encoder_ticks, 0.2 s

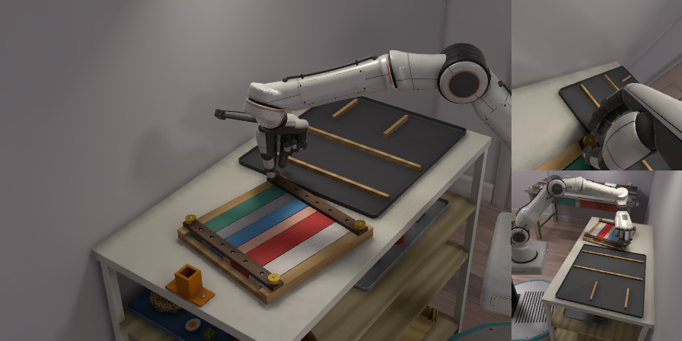R joints -14 37 70 -67 98 77, 725 30 71, 1 0 -100, 9 -100 0, 33, tips 21 39 177, 34 93 178, 9 94 178, -14 57 92, -30 56 83. Torso joints 378. Base. Camera 140 1529 1132, 33 -77 -55, -93 -36 -4
1885,2464,2840,1285,3168,2929,33,21,39,177,34,93,178,9,94,178,-14,57,92,-30,56,83,378,0,0,2048

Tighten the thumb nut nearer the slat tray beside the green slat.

1885,2463,2840,1284,3168,2930,32,21,39,177,34,93,178,9,93,178,-14,57,93,-30,56,85,378,0,0,2048
